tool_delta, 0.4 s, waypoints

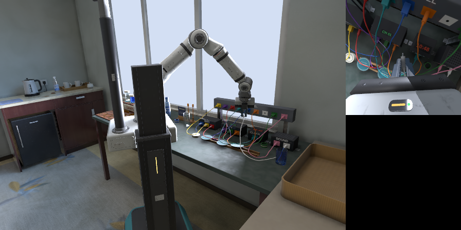R 428 425 1279, 12 93 36, 95 0 -31, 12. Base. Camera 615, -2 30 95, 100 6 0

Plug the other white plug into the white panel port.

R548588504484500539488
